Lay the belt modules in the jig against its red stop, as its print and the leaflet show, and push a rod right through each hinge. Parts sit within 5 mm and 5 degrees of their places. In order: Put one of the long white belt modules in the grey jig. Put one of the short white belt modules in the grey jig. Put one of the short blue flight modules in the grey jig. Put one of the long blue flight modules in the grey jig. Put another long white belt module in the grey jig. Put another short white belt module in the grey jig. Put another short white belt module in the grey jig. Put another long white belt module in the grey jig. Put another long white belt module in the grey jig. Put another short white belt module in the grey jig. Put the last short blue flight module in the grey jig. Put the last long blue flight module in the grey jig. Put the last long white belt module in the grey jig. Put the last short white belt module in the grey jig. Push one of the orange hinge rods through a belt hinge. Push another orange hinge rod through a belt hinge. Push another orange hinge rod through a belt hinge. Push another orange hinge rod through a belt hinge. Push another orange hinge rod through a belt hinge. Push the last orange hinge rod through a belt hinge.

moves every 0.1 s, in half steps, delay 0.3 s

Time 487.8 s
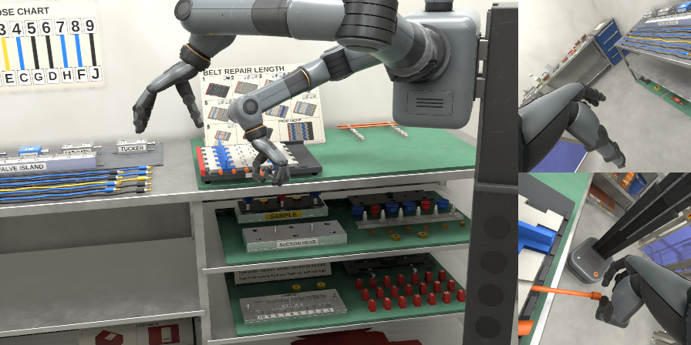C518 R502642659475597497593524472007t517529608i525563609m506543575r487540566e557567711 L453575567500600501600500504096t517513622i529394623m506393625r482393621e543521507

R497500534
R498500518
hold
hold
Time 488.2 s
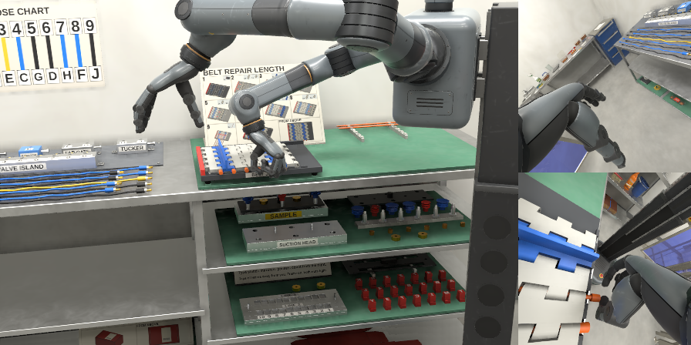C518 R501642675475597497593523472007t517529608i525563609m506543575r487540566e561565717 L453575567500600501600500504096t517513622i529394623m506393625r482393621e543521507

hold
R503484490
R510468481
R522450486
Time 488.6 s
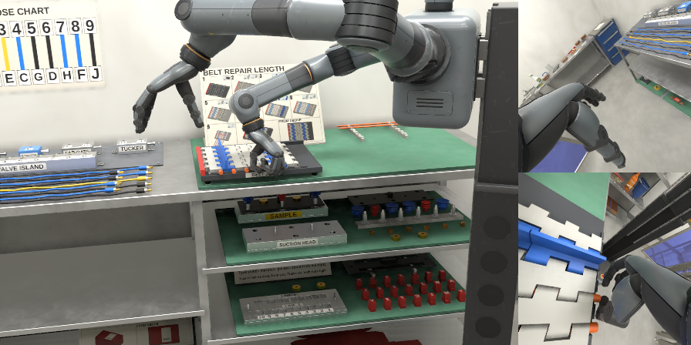C518 R500642677475597497593523472007t517529608i525563609m506543575r487540566e561565717 L453575567500600501600500504096t517513622i529394623m506393625r482393621e543521507

R534438499500498500500t500502500i500498500
R550442525500492498500t500502499i500498499
R561456553501484494500t500502500i500498500
R563476573503478492500t500501499i500499499
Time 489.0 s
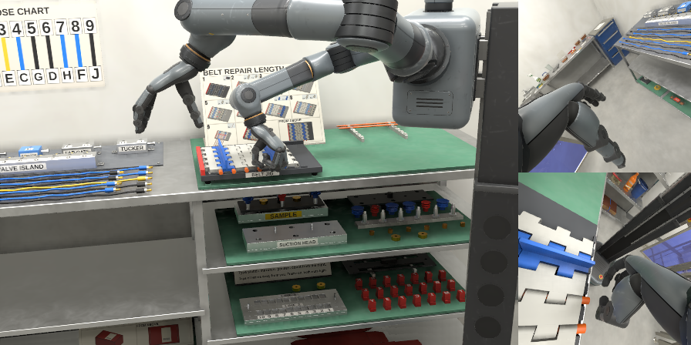C518 R503636674475597497593524472007t517529608i525563609m506543575r487540566e562562720 L453575567500600501600500504096t517513622i529394623m506393625r482393621e543521507

R562492585503472492500t500502499i500498499m500500497r500500497
R559502589503470490500t500499500i500499500m500501500r500500501
R559502589503472490500t500501500i500498500m500500499r500500499
R559502589505472490500t500500501i500501501m500500502r500500502
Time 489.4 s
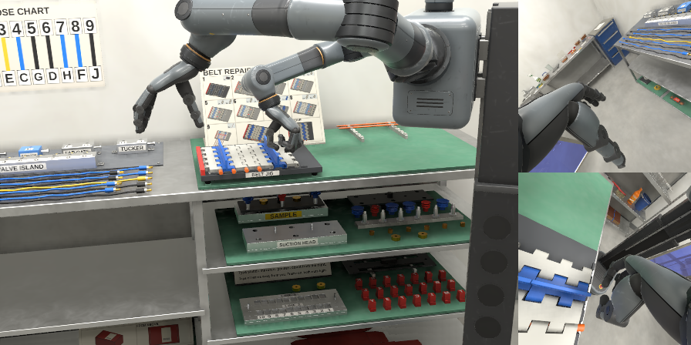C518 R513626682477597496596522480005t517531607i525561609m506543575r487540566e572556730 L453575567500600501600500504096t517513622i529394623m506393625r482393621e543521507

R559502587505472492500
R559500589505472492500
R559500587507472493500
R559502587507472493500
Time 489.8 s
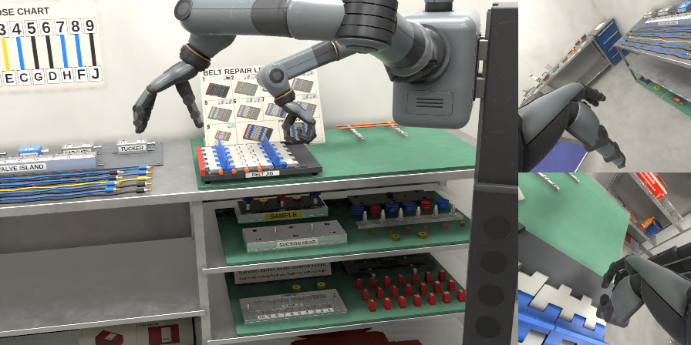C518 R528626703485599494599516505003t517532607i525560608m506544574r487540566e584551738 L453575567500600501600500504096t517513622i529394623m506393625r482393621e543521507

R559502587507472493500
R559500587507470493500
R559500587509470495500
R559500587509472495500
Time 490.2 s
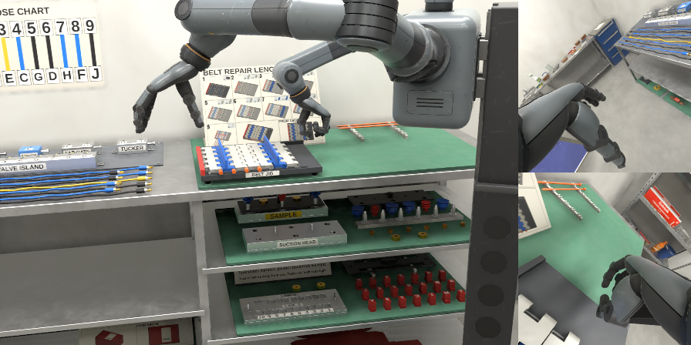C518 R540627720490599495597511524004t517532608i525561609m506544575r487540567e597545742 L453575567500600501600500504096t517513622i529394623m506393625r482393621e543521507

R559500587509472495500
R559500587509470495500
R559500587509470495500
R559500587508472497500
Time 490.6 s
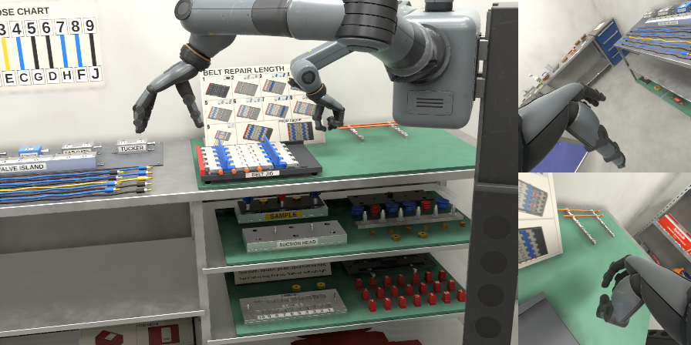C518 R554627742496600499588505547004t517532608i525561609m506544575r487540567e610538744 L453575567500600501600500504096t517513622i529394623m506393625r482393621e543521507

R559500587508472497500
R562500585510472497500
R560498585510472497500
R559500587510470499500
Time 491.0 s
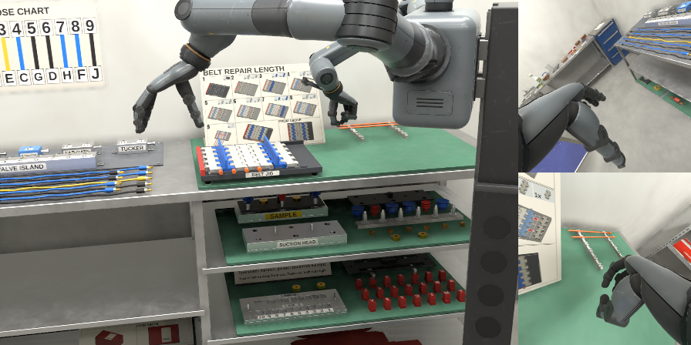C518 R567627761498600504575499566004t517532608i525561609m506544575r487540567e623532743 L453575567500600501600500504096t517513622i529394623m506393625r482393621e543521507

R561500587510470499500
R563500587510470499500
R561500587510472501500
R561500587508472501500
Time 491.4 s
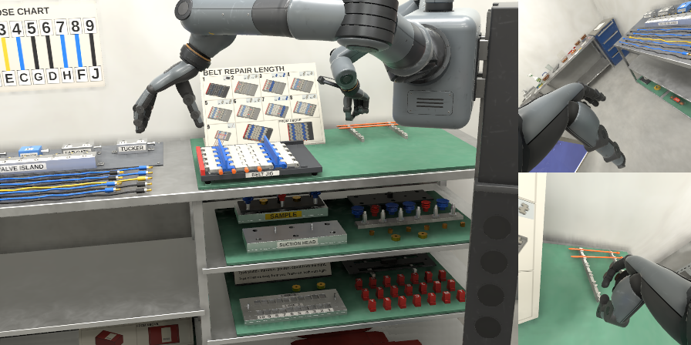C518 R579627778499600509562493579004t517532608i525561609m506544575r487540567e633526739 L453575567500600501600500504096t517513622i529394623m506393625r482393621e543521507

R562500585508470501500
R560498585510470501500
R558502582510472503500
R549514571508478503500
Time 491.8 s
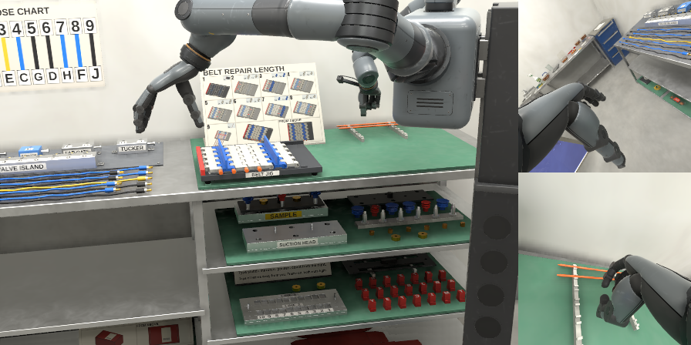C518 R594628799497599515540487591004t517532608i525561609m506544575r487540567e640521736 L453575567500600501600500504096t517513622i529394623m506393625r482393621e543521507

R537530554506482503500
R519538530504490502500
R509536513
R500522502
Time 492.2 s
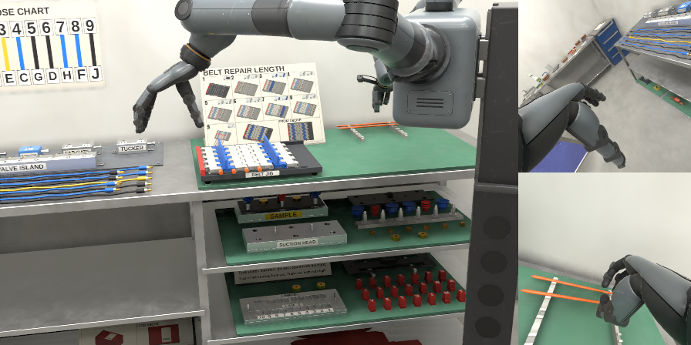C518 R606629817492598520520482596004t517532608i525561609m506544575r487540567e641521735 L453575567500600501600500504096t517513622i529394623m506393625r482393621e543521507

R498506500
hold
R500500500
R500504500
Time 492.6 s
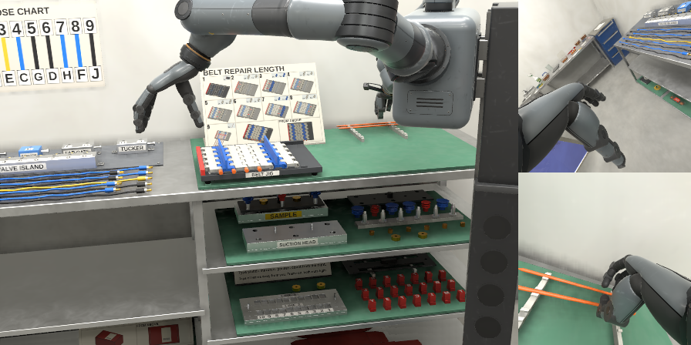C518 R609636821490597521516481597004t517532608i525561609m506544575r487540567e638526738 L453575567500600501600500504096t517513622i529394623m506393625r482393621e543521507

R500514500
R500526500500498500500
R500536500
R502540500
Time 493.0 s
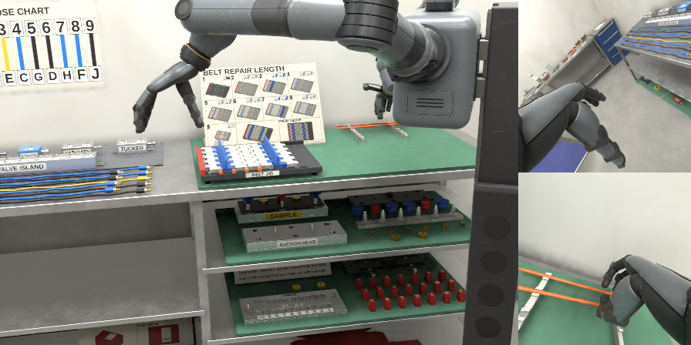C518 R609636821490597521516480597004t517532608i525561609m506544575r487540567e638526738 L453575567500600501600500504096t517513622i529394623m506393625r482393621e543521507

R500534500
R500524500
Re487506505
R500502498
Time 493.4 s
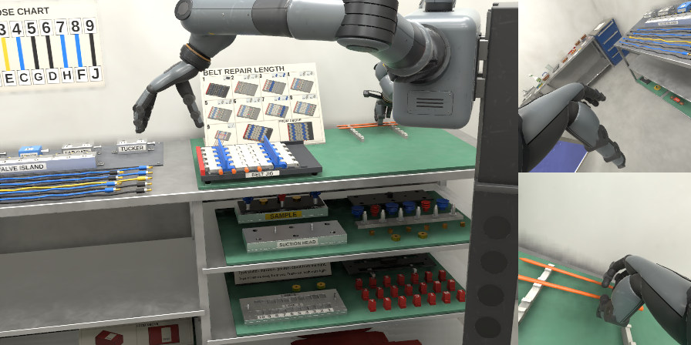C518 R609643821490597521515481597004t517532608i525561609m506544575r487540567e635531740 L453575567500600501600500504096t517513622i529394623m506393625r482393621e543521507

hold
Rt500503500i500497500
Rt500505500i500495500
R500500500
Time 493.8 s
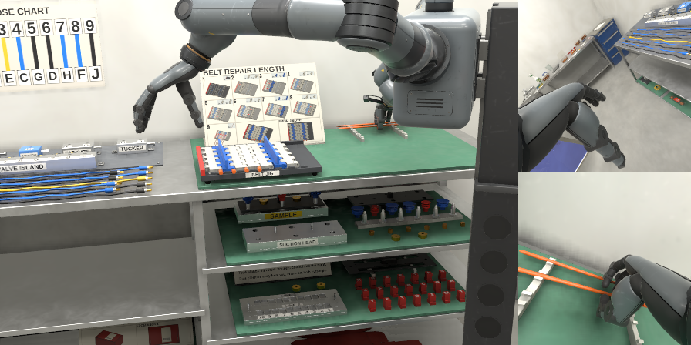C518 R609646821490597521515480597004t517532608i525561609m506544575r487540567e633533741 L453575567500600501600500504096t517513622i529394623m506393625r482393621e543521507

Rt500499500i500495500
Ri499495500
Ri499495500
Rt500502499i500499499m500500499r500500499
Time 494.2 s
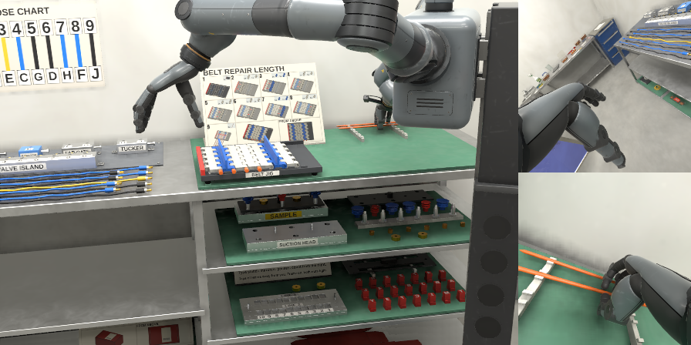C518 R609646821490597521515481597000t517535608i525557609m506544575r487540567e633533741 L453575567500600501600500504096t517513622i529394623m506393625r482393621e543521507

Rt500504499i500500499m500500498r500500498
Ri500499499m500500497r500500497
R500494500m500500497r500500497
R500486500m500500497
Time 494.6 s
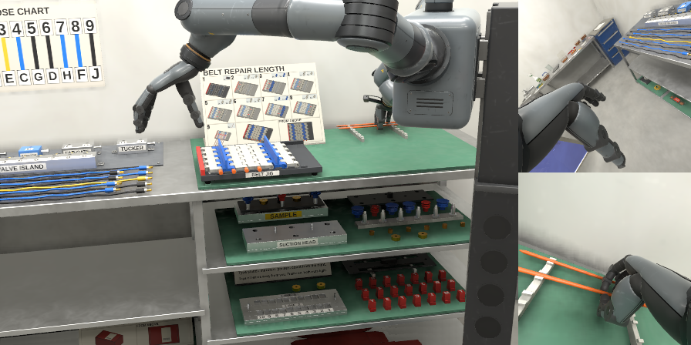C518 R609646821490597521515480597000t517533608i524552609m506544575r487540567e633533741 L453575567500600501600500504096t517513622i529394623m506393625r482393621e543521507

R500478500r500501498
R500476500t501502499
R500476500
R500478500
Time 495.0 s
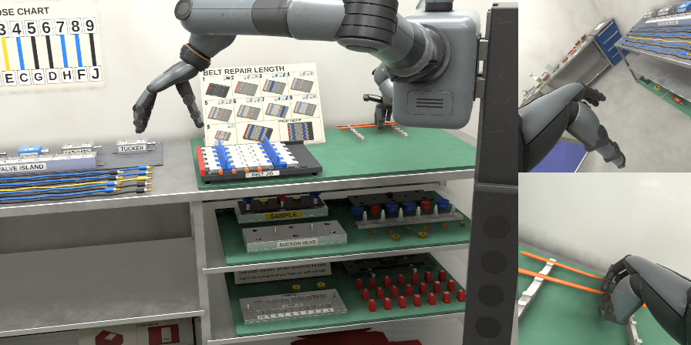C518 R609645821490597521515480597000t517535607i524552608m506544572r487540564e634532741 L453575567500600501600500504096t517513622i529394623m506393625r482393621e543521507

R500486500
hold
hold
hold
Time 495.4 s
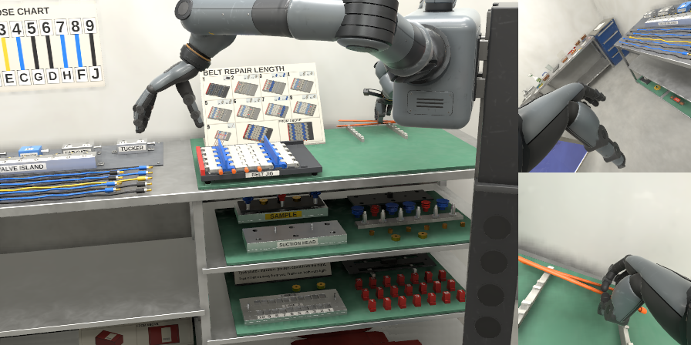C518 R609640821490597521515480597000t517536607i524552609m506544570r487541562e636528739 L453575567500600501600500504096t517513622i529394623m506393625r482393621e543521507

R500482500
R500460498
R499438492
R496430479500502500500
